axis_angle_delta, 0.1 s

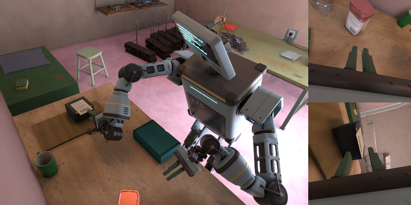R 597 -373 991, 8 -99 -10, 2 -10 100, 40. L 531 164 1023, 79 -23 -57, -14 -97 21, 13. Base. Camera 902 460 1772, -52 -57 -63, -77 64 5

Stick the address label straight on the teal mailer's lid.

right position: 0.1 -0.7 -0.1
left position: 0.0 0.0 0.0
